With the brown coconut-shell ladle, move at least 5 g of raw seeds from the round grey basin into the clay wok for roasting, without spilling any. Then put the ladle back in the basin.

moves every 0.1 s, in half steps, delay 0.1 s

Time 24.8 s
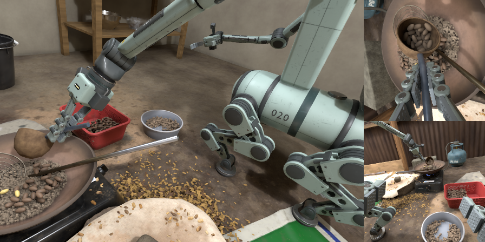C530 R534553542450511414422538550116e635527551 L438587361448580469545556569010e526486344

L502506504464500506500
L501506508464502506500
L503508508462500504500
L502508510462500504500
L501508511464500506500
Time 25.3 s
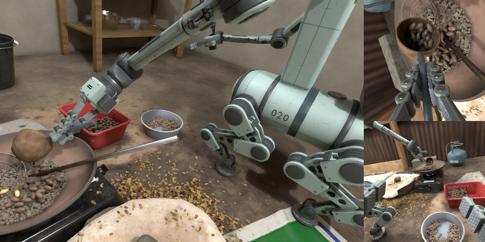C530 R534553542450511414422538550116e635527551 L438589363445562444542579545009e522498354

L501506511464500506500
L502508513465500504500
L501510511465500504500
L502510510464500506500
L502512510465502504500
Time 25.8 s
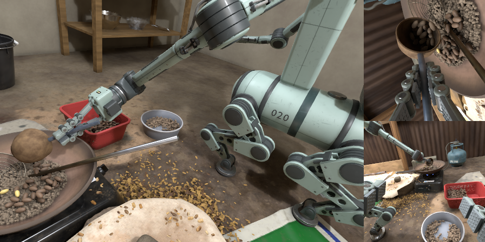C530 R534553542450511414422538550116e635527551 L438592366443536426538591515009e520512369

L501510508468502504500
L502506507475500505500
L503504505482500503500
hold
hold
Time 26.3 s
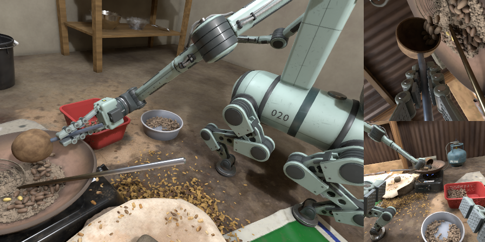C530 R534553542450511414422538550116e635527551 L439594367442519421536593496009e521520381

hold
hold
hold
hold
L500500500
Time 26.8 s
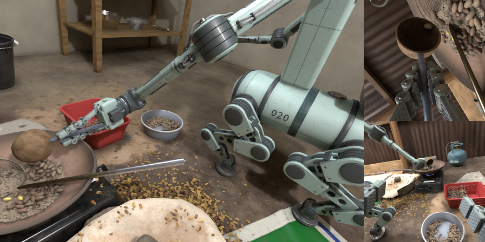C530 R534553542450511414422538550116e635527551 L439594367442519421536593496009e521520380

L500500500499500502500
hold
hold
hold
hold
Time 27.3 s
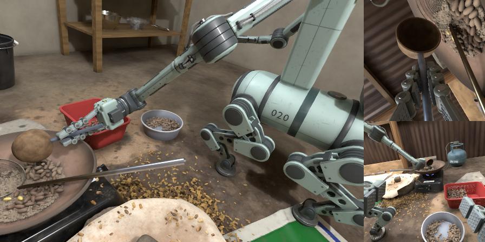C530 R534553542450511414422538550116e635527551 L439594367442519421536593496009e521520381

hold
hold
hold
hold
hold
L500500500e492492506
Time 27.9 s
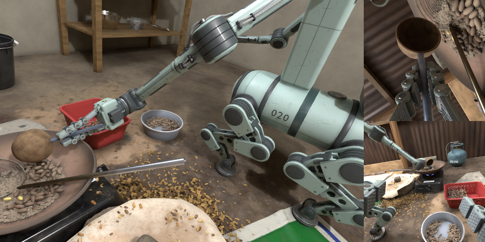C530 R534553542450511414422538550116e635527551 L439594367442519421536593496009e521520381

Le485486511
Le484484510
Le484486510
Le485484508
L503488505512500505500
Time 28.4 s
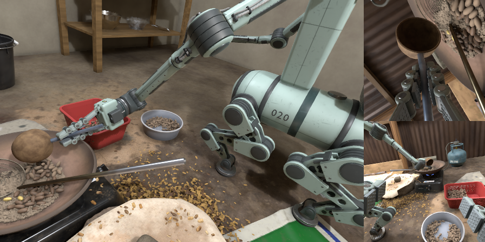C530 R534553542450511414422538550116e635527551 L439594367441518421536593495009e517516383

L508476512525502511500
L514466523534502516500
L518464534541504520500
L525466551547502525500
L532472567550500525500
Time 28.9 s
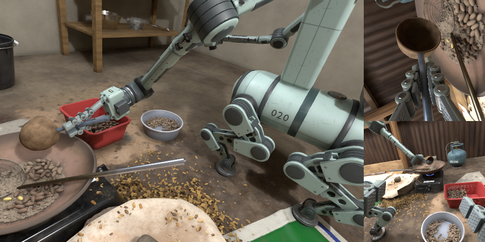C530 R534553542450511414422538550116e635527551 L443586373436532430524595522009e516504367

L537482585551500523500e502478476
L540490595554500523500
L545498605554496520500
L549504611554494517500
L553510617554494515500
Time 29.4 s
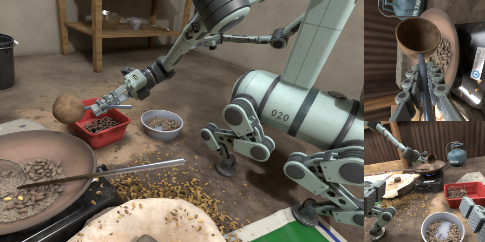C530 R534553542450511414422538550116e635527551 L454583399429549450505575566009e517503364

L554514615551494512500e503528524
L557520615546494508500e502534534
L555526614544494507500e506542539
L558532611540494506500e512548545
L559532609537494503500e515550550
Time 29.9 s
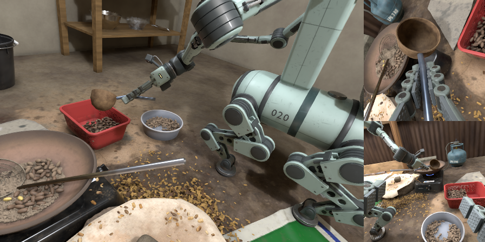C530 R534553542450511414422538550116e635527551 L469589430426561470494538592009e519514374

L562536606536494502500e518552553
L559540603536494502500e522552554
L560542602534492500500e528552556
L560544599533492499500e533548557
L561550598534494498500e538546557
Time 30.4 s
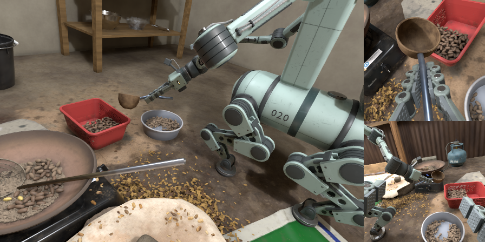C530 R534553542450511414422538550116e635527551 L486600459427567486486505599009e526529390

L558554595535494499500e541544554
L556560588537492497500e543542551
L554566581536490494500e546538548
L549570574538490493500e546532545
L546570566535492493500e530518545
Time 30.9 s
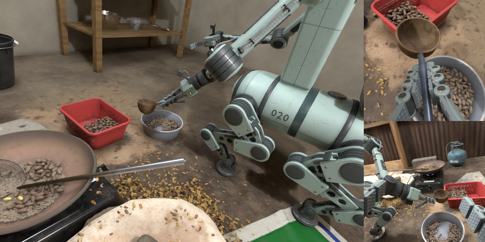C530 R534553542450511414422538550116e635527551 L501616484430571503477473594009e538540405

L538560551529494494500e512506542
L528548538524496494500e507500535
L516528522514498496500e503498521
hold
L502500501
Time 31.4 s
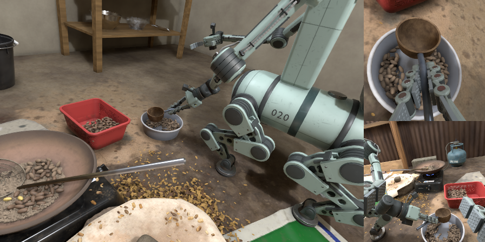C530 R534553542450511414422538550116e635527551 L509629495432572515471455585009e541540414

L498500499
L500502500
L498520499493502499500e497498519
L500542497483504496500e504498538
L497554497481506494500e516502546
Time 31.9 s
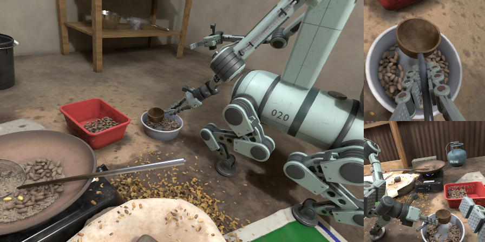C530 R534553542450511414422538550116e635527551 L509632494433573513472459587009e541540418

L501556498481506494500e525504545
L501544498487504497500e522504535
L503528500e516502522
L501518498e509498513
L500514500e505498512
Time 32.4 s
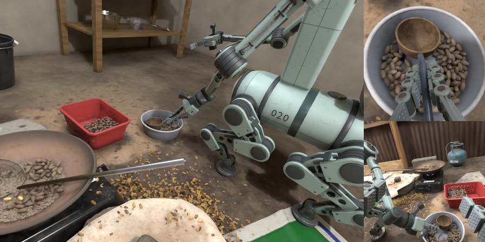C530 R534553542450511414422538550116e635527551 L509644494436576506473470592009e547541427

L500512500e504498511
L498512499500500497500
L500508500
hold
hold
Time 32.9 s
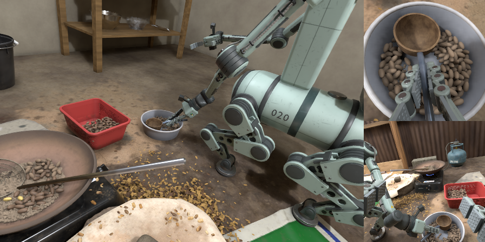C530 R534553542450511414422538550116e635527551 L509646494435576506474470592009e548541429

hold
hold
hold
hold
hold
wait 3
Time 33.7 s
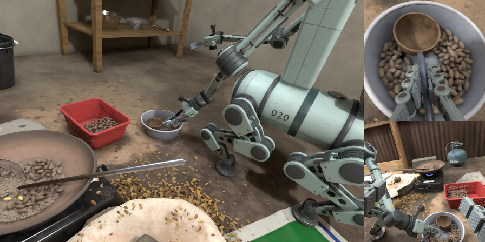C530 R534553542450511414422538550116e635527551 L509646494436576506474470592009e548541429

hold
hold
hold
hold
hold
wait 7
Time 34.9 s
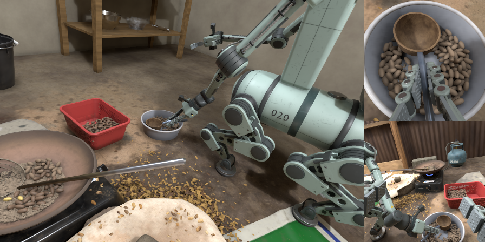C530 R534553542450511414422538550116e635527551 L509646494436576506474470592009e548541429

hold
hold
hold
hold
hold
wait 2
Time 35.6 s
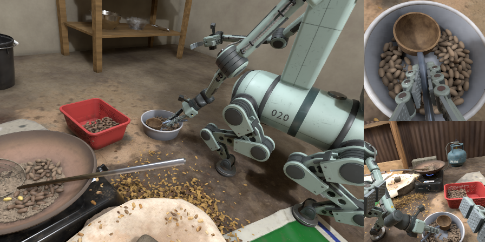C530 R534553542450511414422538550116e635527551 L509646494436576506473470592009e548541429

hold
hold
hold
hold
hold
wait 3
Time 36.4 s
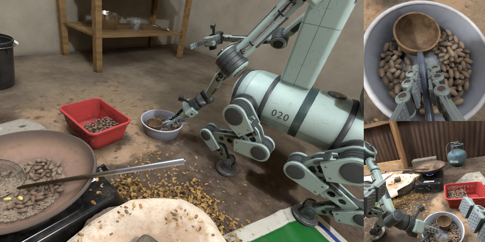C530 R534553542450511414422538550116e635527551 L509646494436576506473470592009e548541429

hold
hold
hold
hold
hold
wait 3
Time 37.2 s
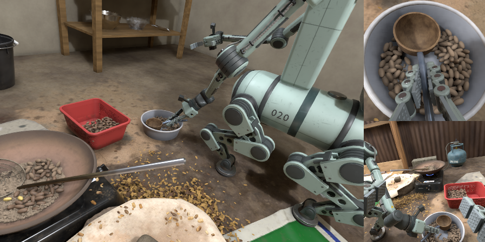C530 R534553542450511414422538550116e635527551 L509646494436576506473470592009e548541429

hold
hold
hold
hold
hold
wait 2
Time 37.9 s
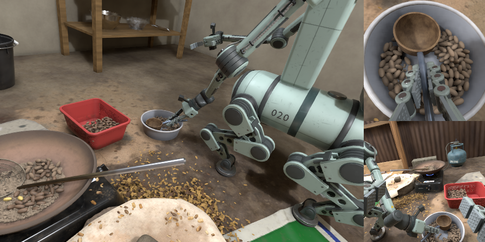C530 R534553542450511414422538550116e635527551 L509646494436576506473470592009e548541429

hold
hold
hold
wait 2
L500502500501500498523
hold
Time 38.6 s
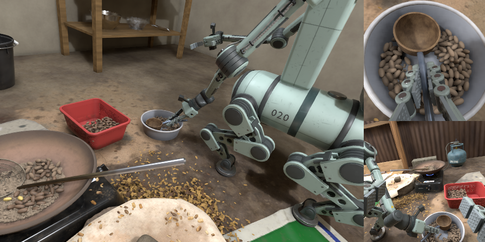C530 R534553542450511414422538550116e635527551 L509646494436576506473470592009e548541429

hold
hold
hold
hold
hold
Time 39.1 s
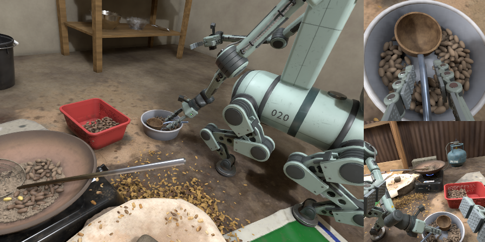C530 R534553542450511414422538550116e635527551 L509647494436577506473470592032e547541429

hold
L503496500500500500503
L511480499
L522462496500500500508
L523442488497500500500
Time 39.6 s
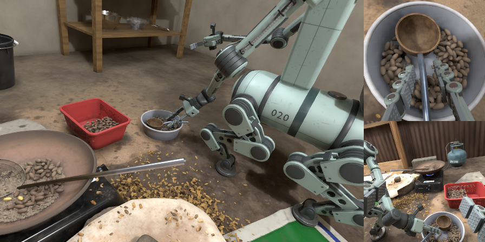C530 R534553542450511414422538550116e635527551 L511642494436577507473470592033e545541424

L516430482494502498508
L495418469490504494500e444474446
L478412458485504493500e435464444
L471410454485504493500e438460444
L470410453484504491503e444458446
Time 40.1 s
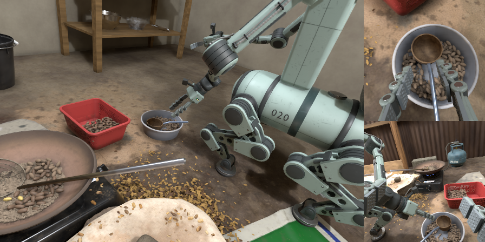C530 R534553542450511414422538550116e635527551 L510620485441581502475480595041e530534409

L468408451484504491500e448454450
L471412448484506491500e454454452
L472416444482506490500e458454453
L473420440482504490500e464452453
L475428434482504490500e471452451
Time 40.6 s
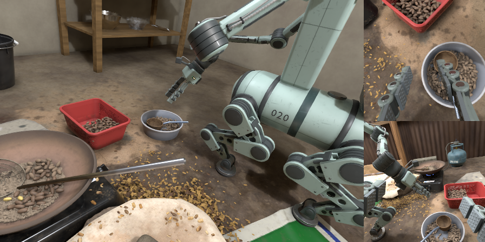C530 R534553542450511414422538550116e635527551 L502596470449585493480496598044e518521394

L476434429482504490503e474452448
L479442424481506491500e479452445
L481446418481506491500e484452442
L484454412482504490500e490450436
L486460406482504490500e495448432
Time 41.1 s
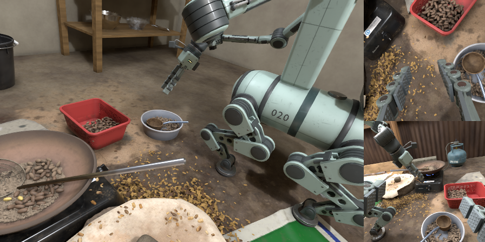C530 R534553542450511414422538550116e635527551 L497580449456588482485513598047e513507378

L488466400481506489500
L490470396481506489500
L491474394482506490500
L492476393482506490500
L492478393481506489500
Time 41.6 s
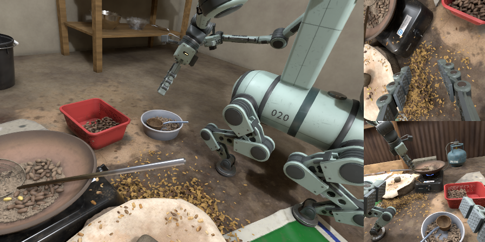C530 R534553542450511414422538550116e635527551 L495572420463588470494530595047e516492358

L496482394481504489500
L505488396482504490500
L511492399482506490500
L520500404484506491500
L530510404484504491500
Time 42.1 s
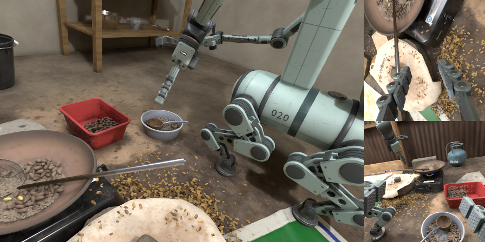C530 R534553542450511414422538550116e635527551 L497569392469585458503545589047e524477343

L539518406485504490500
L545524412487504491500
L548526414485504493500
L547526419487504494500
L539522433490504494500
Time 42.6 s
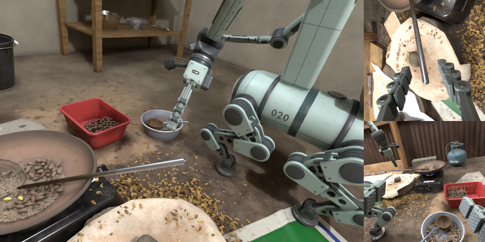C530 R534553542450511414422538550116e635527551 L509575368474581448510556582047e531469336

L528516453492502493500
L514508475
hold
hold
hold
hold
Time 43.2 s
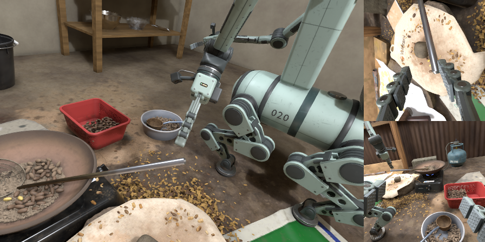C530 R534553542450511414422538550116e635527551 L513577361476580445512558580047e532467336

L500502500500500500497
L498518493
L496538486500500500491
L494550482
L494554482500498500487
L493548483
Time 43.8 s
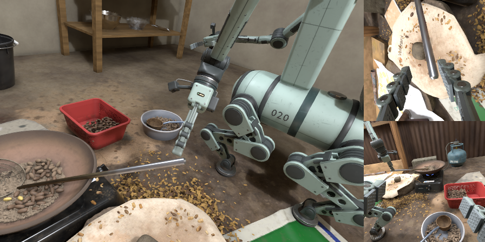C530 R534553542450511414422538550116e635527551 L512586358476580445512559580040e530473337

L493538486500500500497
L496528489
L498520493
L498510496
hold
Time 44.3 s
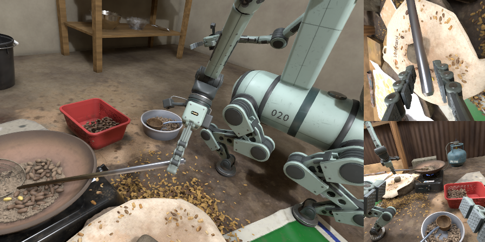C530 R534553542450511414422538550116e635527551 L510595355476580445512559580032e529477339

hold
L500500500502500501468
hold
hold
hold
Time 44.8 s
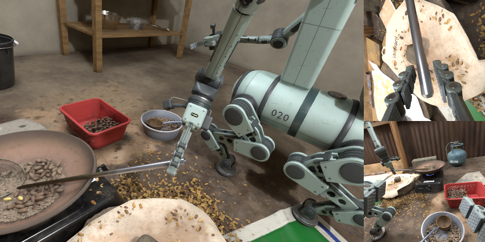C530 R534553542450511414422538550116e635527551 L510595355476580445512558580030e529477339

hold
hold
hold
hold
hold
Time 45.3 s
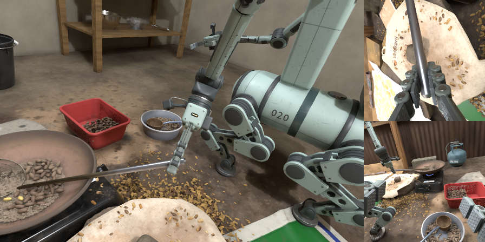C530 R534553542450511414422538550116e635527551 L510595355476580445511558580011e529477339

hold
L497494519500496500500
L496490539500490500500
L491492556500486500500
L488496563500484500500e477534530
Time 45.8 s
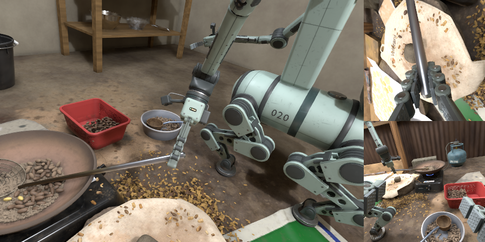C530 R534553542450511414422538550116e635527551 L510593362480580444506558581011e527480341

L485500569500484500500
L484504568500486500500
L487508555500488500500
L489510541500492500523
L493506520
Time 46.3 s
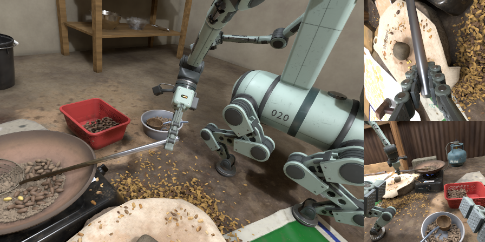C530 R534553542450511414422538550116e635527551 L506594378488580441494559580011e521491350

L498502506503500500500
hold
hold
L500500500
L499496502498500499508
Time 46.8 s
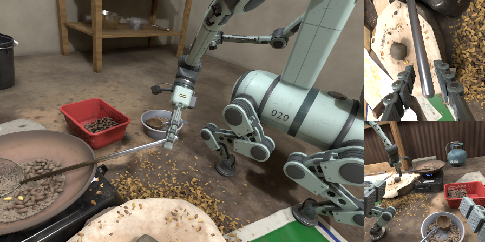C530 R534553542450511414422538550116e635527551 L506595379488580442494558581034e521491350

L502478510
L503454521500500500510
L498432527
L492418525
L480412520
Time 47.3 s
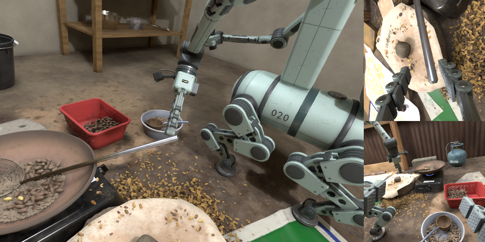C530 R534553542450511414422538550116e635527551 L505580384488580442494558581049e521486349

L474414515
L477428509
L482446506
L489470504
hold
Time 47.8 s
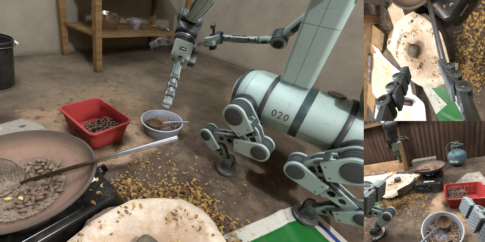C530 R534553542450511414422538550116e635527551 L500563387488580441494558581049e522480346

hold
hold
L500500500
hold
hold
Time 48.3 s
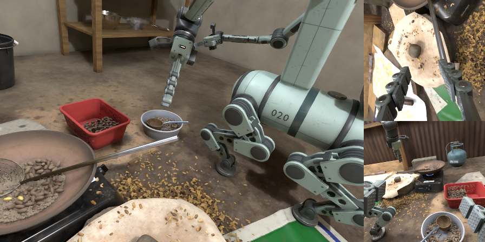C530 R534553542450511414422538550116e635527551 L500563387488580441494559581049e521480346

hold
hold
hold
hold
hold
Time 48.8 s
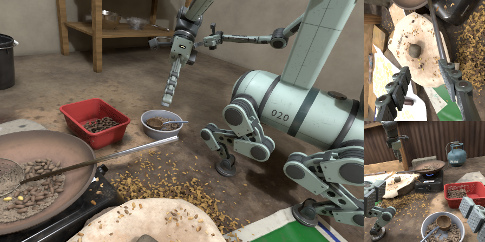C530 R534553542450511414422538550116e635527551 L500563387488580441494559581049e521480347

done
